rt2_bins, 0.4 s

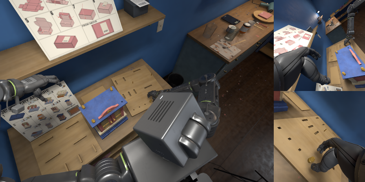R 458 -249 73, 0 0 -100, 98 18 0, 42, tips 13 12 104, 19 67 106, 6 66 105, -9 34 55, -18 33 50. L 452 299 590, 10 -14 -98, -55 82 -17, 66, tips 13 0 105, 20 -78 106, 5 -79 105, -8 -33 55, -18 -33 50. Base. Camera 46 138 1069, 46 -27 -85, -46 -89 4

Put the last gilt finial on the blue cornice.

0 129 128 112 128 128 128 151 128 132 128 129 123 128 128 124 128 128 128 128 128 128 128 128 128 128 128 128 128 46 128 128 128 128 128 128 128 128 128 128 128 128 128 128 128 128 128 128
